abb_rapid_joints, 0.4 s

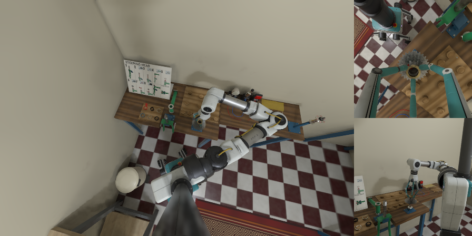R joints 85 89 -73 134 -86 95 -112, 312 -317 912, 0 0 -100, 92 -40 0, 39, tips 0 -24 200, 22 13 200, -23 14 200. Torso joints 284. Base. Camera 106 -33 1782, 33 -14 -93, -41 -91 0
MoveAbsJ [84.7,89.2,-73.1,134.2,-85.8,94.8,-111.6], vmax, fine, tool0;
g_MoveTo 38.7;
Set_thumb [0.0,-23.9,200.3];
Set_index [22.3,13.5,200.4];
Set_middle [-23.3,14.1,200.4];
Set_torso [283.6];
Set_base [0.0,0.0,0.0];

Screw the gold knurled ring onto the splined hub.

MoveAbsJ [83.1,89.4,-71.3,134.4,-85.9,94.7,-157.9], vmax, fine, tool0;
g_MoveTo 24.1;
Set_thumb [0.0,-16.8,198.6];
Set_index [15.7,9.1,198.5];
Set_middle [-16.9,10.0,199.0];
Set_base [-0.1,0.1,0.0];
